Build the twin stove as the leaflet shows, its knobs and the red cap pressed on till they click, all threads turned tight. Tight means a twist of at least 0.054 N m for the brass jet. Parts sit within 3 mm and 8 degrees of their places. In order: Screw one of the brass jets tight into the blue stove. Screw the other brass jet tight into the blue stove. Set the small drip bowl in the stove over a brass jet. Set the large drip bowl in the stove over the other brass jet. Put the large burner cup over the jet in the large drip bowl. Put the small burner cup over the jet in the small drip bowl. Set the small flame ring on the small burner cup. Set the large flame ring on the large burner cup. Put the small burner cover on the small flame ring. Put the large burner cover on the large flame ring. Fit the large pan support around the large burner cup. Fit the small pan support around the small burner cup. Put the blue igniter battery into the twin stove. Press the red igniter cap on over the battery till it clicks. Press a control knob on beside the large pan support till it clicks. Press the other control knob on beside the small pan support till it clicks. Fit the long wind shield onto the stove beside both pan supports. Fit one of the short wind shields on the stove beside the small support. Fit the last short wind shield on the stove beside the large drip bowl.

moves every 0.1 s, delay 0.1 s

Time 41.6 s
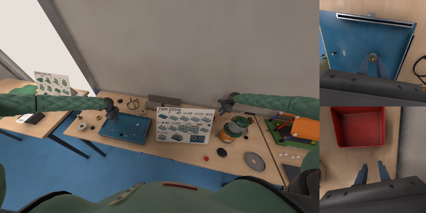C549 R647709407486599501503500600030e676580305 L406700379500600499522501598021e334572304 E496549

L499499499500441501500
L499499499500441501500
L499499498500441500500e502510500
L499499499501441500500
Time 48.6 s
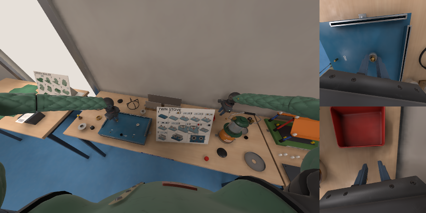C549 R647709407486599501503500600030e677580305 L407700379499600499541501591021e334571305 E496549

L499500498500441500500
L500498500500441500500e503509502
L499499499500441500500
L499499499500440501500
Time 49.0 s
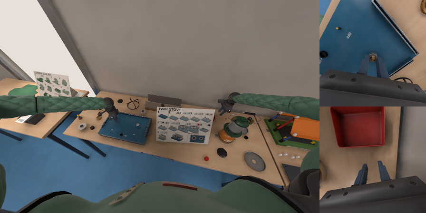C549 R647709407486599501503500600030e676580305 L407700379500600499459501591021e333574303 E496549

L499499498500441501500e502510500
L499499498500441500500
L499499499501441500500e502510500
L499499499500440500500
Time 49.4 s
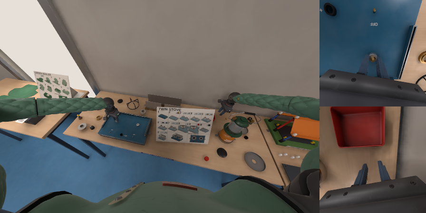C549 R647709407486599501503500600030e676580305 L407700379499600499405500531021e332577301 E496549

L499499499500440500500e503510501
L499499499500442500500
L499499499501441500500e503511500
L500499499501441500500
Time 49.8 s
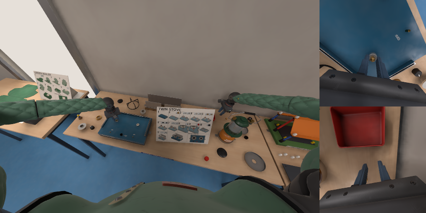C549 R647709407486599501503500600030e677580305 L407700379500600499414499449021e331581299 E496549

L499499499500442500500e503511500
L499500498500447500500
L499499499500457500500e504507503
L499499499500474500500
